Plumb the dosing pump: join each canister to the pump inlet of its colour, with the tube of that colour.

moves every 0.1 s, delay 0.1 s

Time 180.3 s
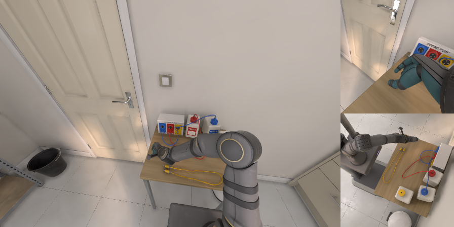C538 R470663350451587507497491600014t512521604i513558605m505537563e545570296

R497508477492513509500
R498504485495508506500
hold
hold
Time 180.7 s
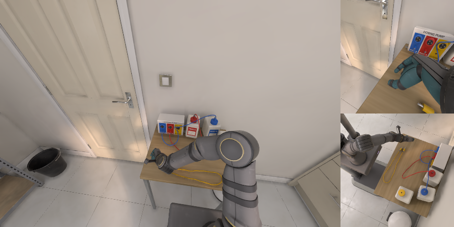C538 R469665343443582507512499599014t512521604i513558605m505537563e545571297

R501500500
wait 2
B500496500
B498485500
B497470500
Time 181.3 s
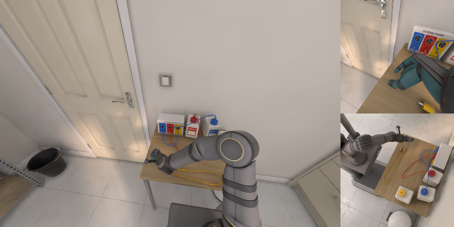C538 R469666343443582507512500599014t512521604i513558605m505537563e545571297

B495455500
B495445500
B494440500
B494443500
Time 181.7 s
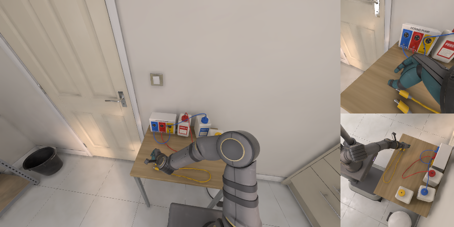C539 R477664343443582507513500599014t512521604i513558605m505537563e550569296

B495451500
B497464500
B498480500
hold
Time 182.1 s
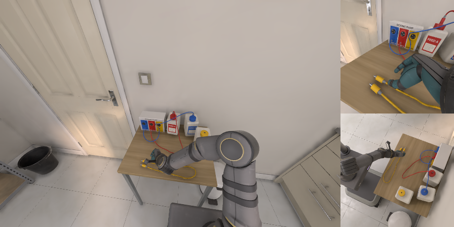C538 R467661342443582507513500599014t512521604i513558605m505537563e541567296

hold
hold
hold
hold
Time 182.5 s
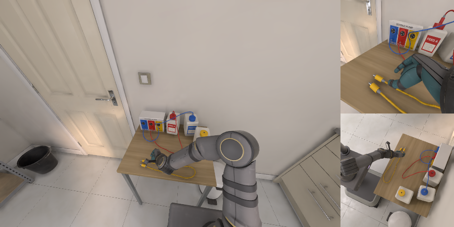C538 R467661342443582507513500599014t512521604i513558605m505537563e543567296

hold
R500500500i500499500
R495502501500501500500t500501500
R488504502500503500500
R482508503500504500500
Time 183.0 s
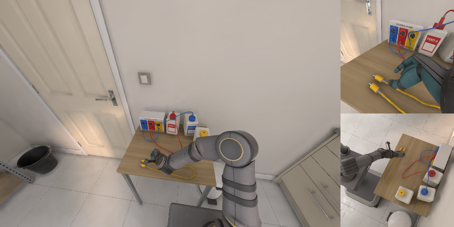C538 R466662343443582507513500599014t513521604i513557605m505537563e542567296

R479512503500505500500
R481516502500505500500
R484518501500505500500
R489518501
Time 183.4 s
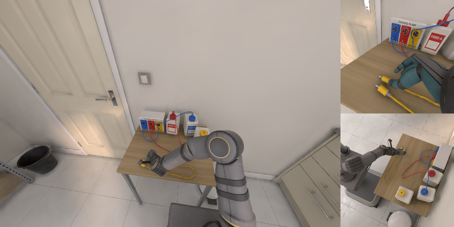C538 R459666344444582510518500598013t513522604i513557605m505537563e537571300

R493516501
R496513501
R498510501
R499507500
